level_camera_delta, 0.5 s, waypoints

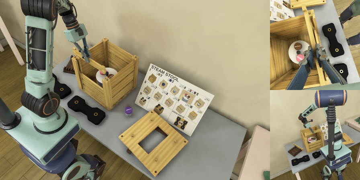R -217 758 827, 32 92 -24, -61 0 -79, 8. Base. Camera 1116, 5 78 63, 100 -6 0

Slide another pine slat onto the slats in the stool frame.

R503580496500504501492 B500500500
